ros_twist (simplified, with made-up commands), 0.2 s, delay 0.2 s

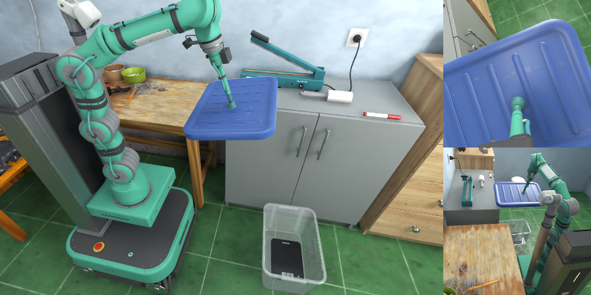R 483 135 912, 28 10 -95, -15 -98 -15, 0. Camera 597 -553 1321, -16 74 -65, 98 21 0

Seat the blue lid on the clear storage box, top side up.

twist: {linear: {x: 0.129, y: -0.177, z: -0.088}, angular: {x: -0.14, y: -0.03, z: 0.02}}
gripper: {position: 0.000}
